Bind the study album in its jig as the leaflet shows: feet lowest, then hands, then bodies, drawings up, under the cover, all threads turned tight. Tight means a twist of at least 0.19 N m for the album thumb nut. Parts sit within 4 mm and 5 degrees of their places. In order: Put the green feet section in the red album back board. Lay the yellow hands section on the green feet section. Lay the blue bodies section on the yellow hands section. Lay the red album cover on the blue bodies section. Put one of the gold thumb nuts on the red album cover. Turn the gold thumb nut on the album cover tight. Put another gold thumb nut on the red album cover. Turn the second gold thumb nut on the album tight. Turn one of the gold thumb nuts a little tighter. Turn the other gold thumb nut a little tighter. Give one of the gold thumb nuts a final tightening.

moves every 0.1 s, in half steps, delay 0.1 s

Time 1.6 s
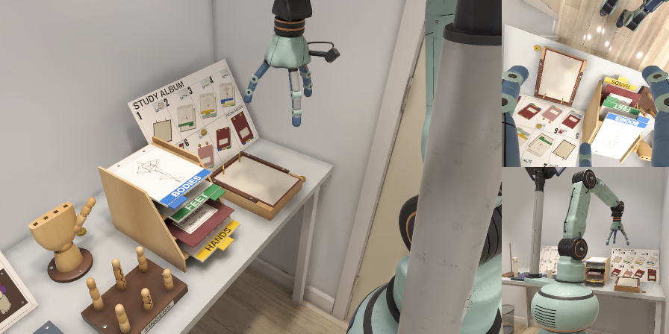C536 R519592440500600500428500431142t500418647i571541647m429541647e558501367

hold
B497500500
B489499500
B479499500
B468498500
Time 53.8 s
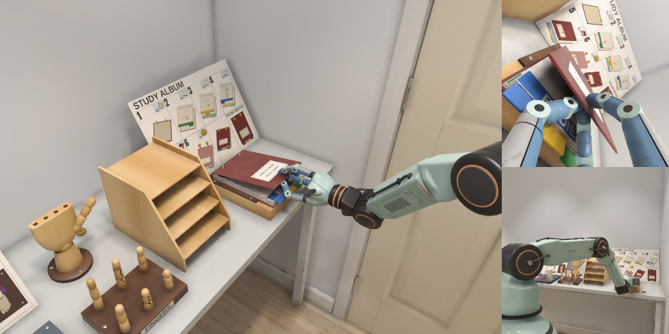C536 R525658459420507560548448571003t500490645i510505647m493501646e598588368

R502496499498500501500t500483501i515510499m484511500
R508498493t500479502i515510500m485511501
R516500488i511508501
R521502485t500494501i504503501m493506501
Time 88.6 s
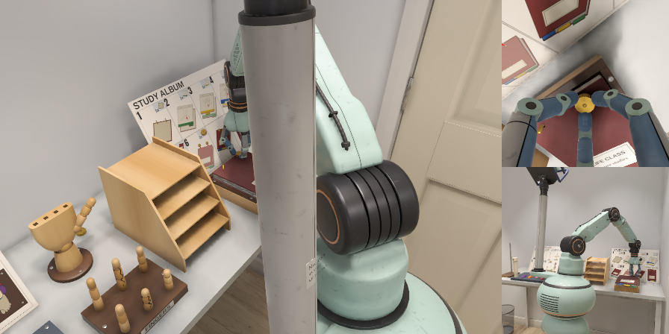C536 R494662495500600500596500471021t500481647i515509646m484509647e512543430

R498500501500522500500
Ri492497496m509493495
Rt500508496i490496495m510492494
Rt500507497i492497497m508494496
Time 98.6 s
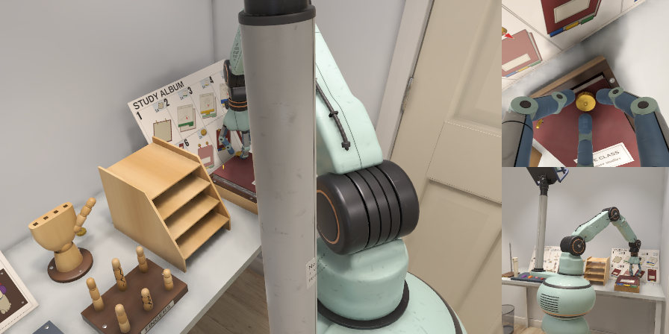C536 R494661494500600500600500501032t500476646i521512646m479512647e512543429

R500502500500382500500i501500500
R500500500500382500500
R500500500500384500500
R500500500500382500500
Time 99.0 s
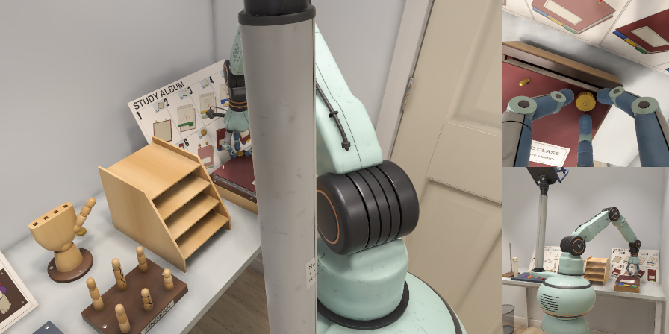C536 R494661494500600500563500578034t500475646i522512646m478512647e512543429

R500500500500384500500
R500500500500384500500
R500500500500384500500
R500500500500384500500
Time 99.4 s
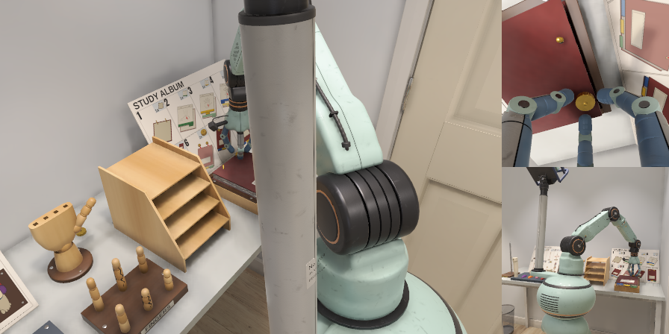C536 R494661494500600500480500598034t500475646i522512646m478512647e512542429

R500500500500384500500
R500500500500384500500
R500500500500384500500
R500500500500386500500
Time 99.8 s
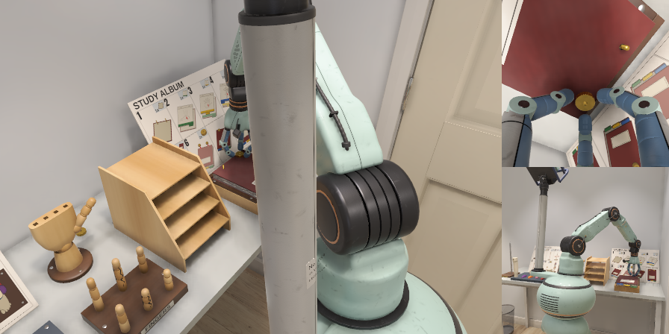C536 R494661494500600500411500546034t500475646i522512646m478512647e512542429

R500500500500384500500
R500500500500382500500
R500500500500382500500
R500502500500384500500
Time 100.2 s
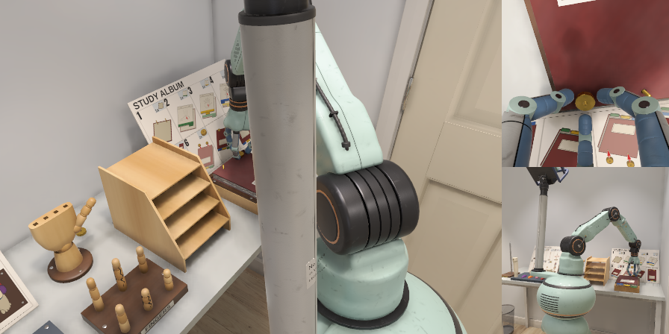C536 R494661494500600500408500461034t500475646i522512646m478512647e512543429

R500504500500384500500
R500504500500384500500
R500502500500392500500
R500500500501432502500
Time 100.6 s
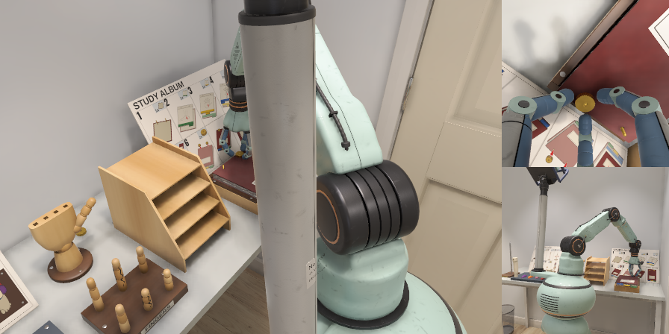C536 R494661494500600499472499404034t500475646i522512646m478512647e512543430

R500500500501476502500
R500500500
hold
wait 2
R500502500
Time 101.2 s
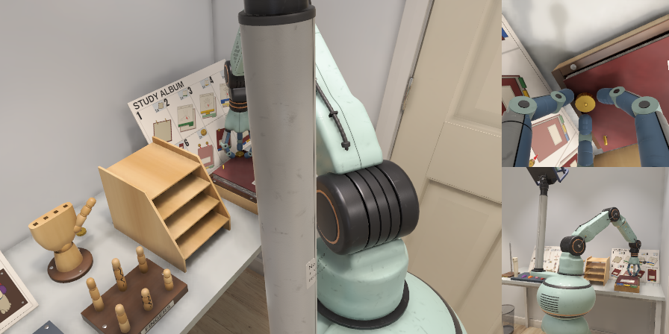C536 R494662494500600500502500400034t500475646i522512646m478512647e512543430

hold
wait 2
Rt500504500i496498500m505497499
hold
Rt500504500i496498500m505497500
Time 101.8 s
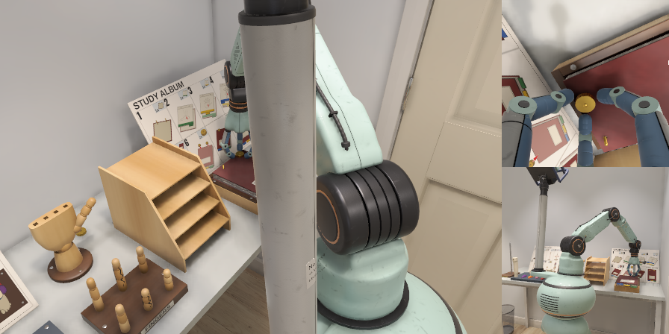C536 R494662494500600500502500400033t500476646i521512646m479512647e512543430

Rt500504500i496498500m504498500
Rt500504500i496498500m504498500
Rt500499500i496498500m500501500
Rt500502499i497498498m504498498
Rt500505497i493496496m508495496
Rt500507497i493496496m509495496
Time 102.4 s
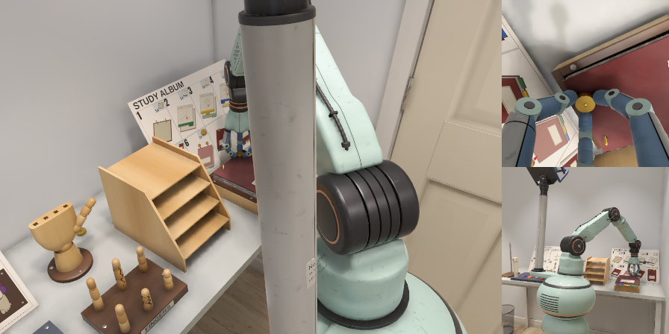C536 R494662494500600500502500400023t500480646i517510646m484509647e512543430

hold
R500500500500524500500
R500500500500568500500t500505498
R500500500499598498500
R500500500499608498500t500506498i492497496m507494496
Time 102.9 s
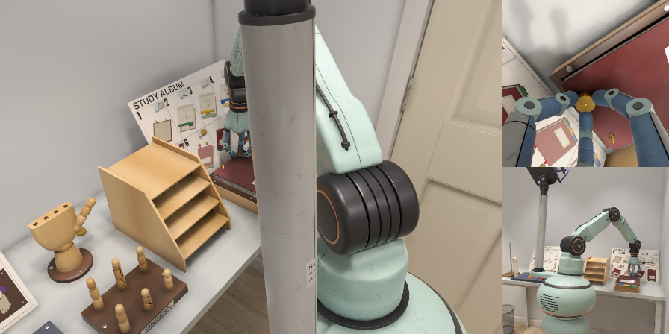C536 R494662494500600500478500402021t500481646i517509646m485510646e512543430

R500500500500608500500i491496496m508493496
R500500500500608500500t500507497i490496495m509493495
R500500500500610500500t500508497i489496495m510493495
R500500500500610500500
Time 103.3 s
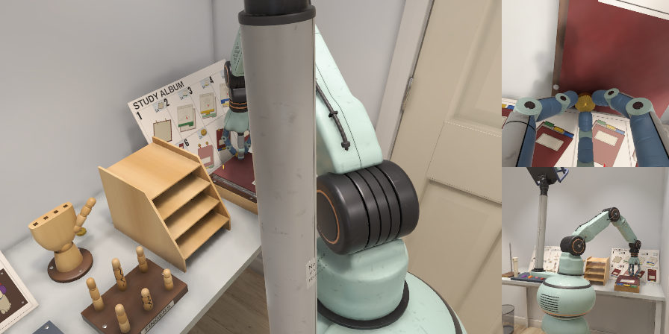C536 R494662494500600500414500449021t500481646i517508646m485509646e512543430

R500500500500608500500
R500500500500608500500
R500500500500608500500
R500500500498608501500
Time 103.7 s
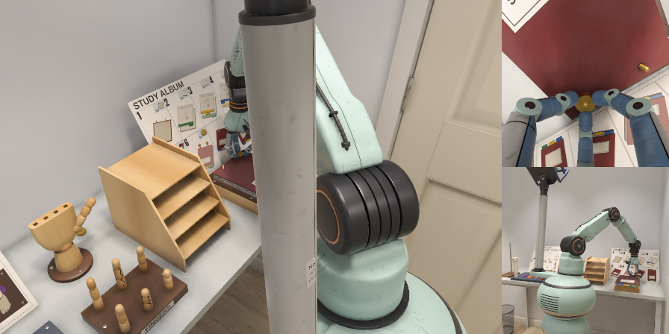C536 R494662495500600500404500529021t500481646i516509646m485509646e512543430

R500500500498606501500
R500500500500606500500m509492495
R500500500500610500500
R500500500500610500500
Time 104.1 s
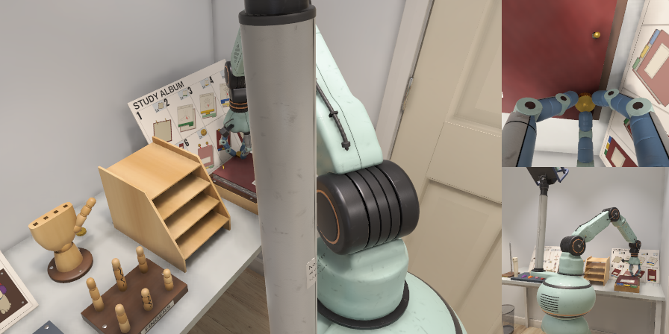C536 R494662495500600500455500589021t500481646i516509646m485509646e512543430

R500500500500608500500
R500500500500608500500
R500500500500608500500
R500500500500608500500
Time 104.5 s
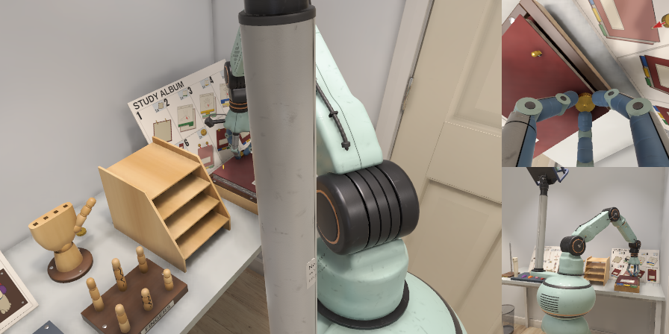C536 R494662495500600500536499593021t500481646i516509646m484509646e512543430

R500500500500608500500
R500500500500608500500
R500500500500608500500
R500500500500608500500
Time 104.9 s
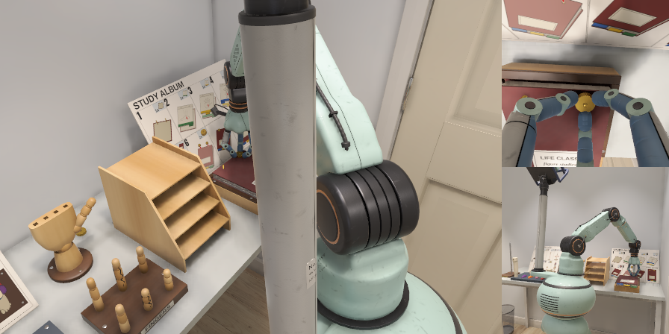C536 R494662494500600500593500538021t500481646i516509646m484509646e512543430

R500500500500608500500
R500500500500610500500
R500500500500586500500
R500500500500542500500
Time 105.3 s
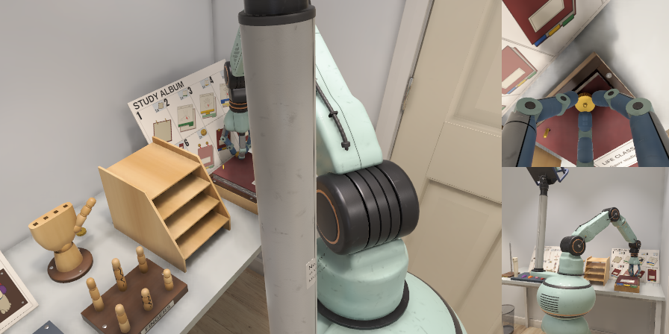C536 R494662494500600500591500458021t500481646i516509646m485509646e512543430

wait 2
Rt500506497i492498497m507494496
R500498500t500502499i497499499m502498499
Rt500499500i501501500m499501500
Rt500497500i503502500m497501500
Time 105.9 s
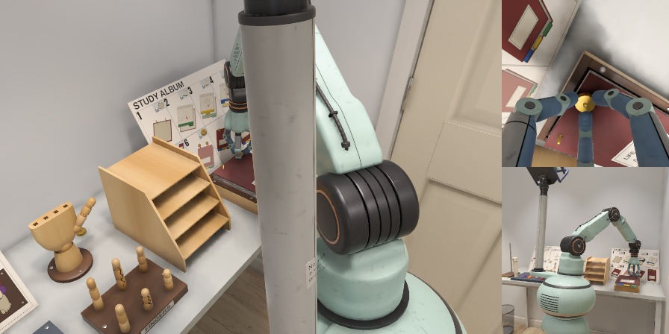C536 R494662494500600500582500443022t500481646i517509646m484509646e512543430

Rt500495500i504503500m496502500
Rt500492500i507504500m492504500
Rt500494500i505504500
Rm495503500
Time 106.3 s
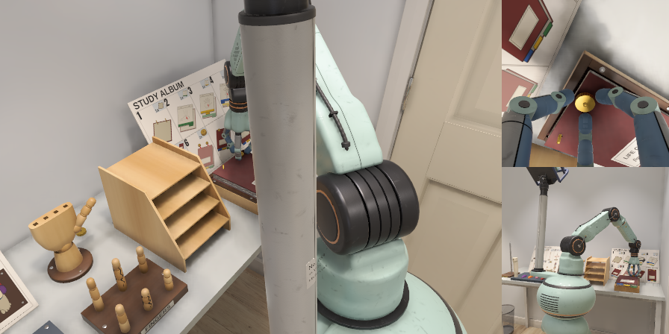C536 R494662494500600500582500443034t500474646i522512646m479512646e512543429

Rm498501500
R500498500
R500494500
R500480500
